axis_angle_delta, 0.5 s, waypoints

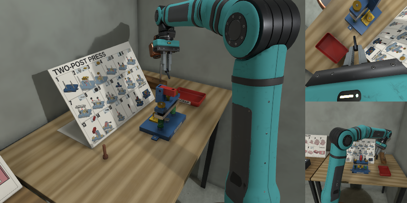R 400 -502 174, -13 41 -90, 77 62 17, 13. Camera 245 383 530, 20 -84 -51, -97 -24 1

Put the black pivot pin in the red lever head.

position: -3.3 6.3 -0.8; rotation: 0.55 0.11 -0.82 37.5; gripper: 0.0
